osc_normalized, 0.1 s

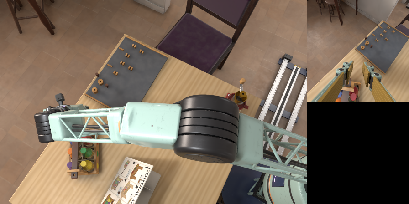R 1028 238 236, 26 -34 -90, -80 -59 -1, 34. Base. Camera 585 357 1276, 17 -28 -94, -86 -51 0

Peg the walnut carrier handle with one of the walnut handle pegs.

[0.005, -0.117, -0.071, -0.078, -0.056, 0.019, 0.61, 0.000, 0.000, 0.000]
